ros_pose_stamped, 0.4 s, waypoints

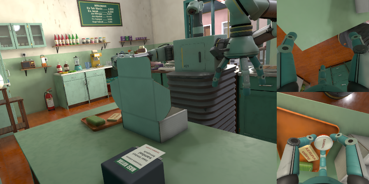R 502 -125 45, 1 0 -100, 37 93 0, 42, tips 0 -27 146, 26 15 146, -26 15 146. L 496 409 203, 0 0 -100, 0 -100 0, 142, tips 0 82 147, 71 -41 147, -71 -41 147. Base. Camera 1125 630 350, -65 -73 -22, -73 68 -11
right_pose: {position: {x: 0.5017, y: -0.1249, z: 0.0445}, orientation: {x: 0.189, y: 0.982, z: 0.000, w: 0.003}}
right_gripper: {position: 0.0417}
right_thumb: {thumb_x: 0.0000, thumb_y: -0.0274, thumb_z: 0.1458}
right_index: {index_x: 0.0255, index_y: 0.0149, index_z: 0.1461}
right_middle: {middle_x: -0.0255, middle_y: 0.0149, middle_z: 0.1462}
left_pose: {position: {x: 0.4959, y: 0.4091, z: 0.2032}, orientation: {x: 1.000, y: 0.000, z: -0.001, w: 0.001}}
left_gripper: {position: 0.1421}
left_thumb: {thumb_x: 0.0000, thumb_y: 0.0820, thumb_z: 0.1466}
left_index: {index_x: 0.0711, index_y: -0.0410, index_z: 0.1465}
left_middle: {middle_x: -0.0711, middle_y: -0.0410, middle_z: 0.1465}
base: {forward: 0.0000, left: 0.0000, turn_left: 0.000}

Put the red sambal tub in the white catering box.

right_pose: {position: {x: 0.5127, y: -0.0834, z: 0.1213}, orientation: {x: 0.140, y: 0.990, z: 0.000, w: 0.003}}
right_gripper: {position: 0.0267}
right_thumb: {thumb_x: 0.0000, thumb_y: -0.0231, thumb_z: 0.1449}
right_index: {index_x: 0.0201, index_y: 0.0117, index_z: 0.1445}
right_middle: {middle_x: -0.0195, middle_y: 0.0116, middle_z: 0.1445}
left_pose: {position: {x: 0.4958, y: 0.4090, z: 0.2034}, orientation: {x: 1.000, y: 0.000, z: 0.000, w: 0.002}}
